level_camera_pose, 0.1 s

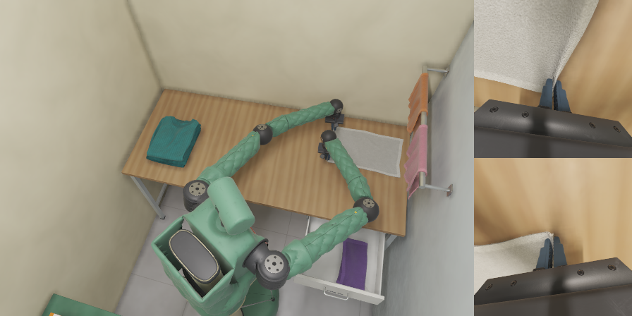R 378 1863 1154, 9 100 -2, -96 9 28, 5. L 449 1863 1378, 8 100 -3, -96 9 28, 5. Base. Camera 2698, -8 84 54, 100 10 0
R594966539509600498404509528005 L612966594508600497404509528005 B500500500

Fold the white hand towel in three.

R595966538508600498404509528006 L613966594508600497404509528006
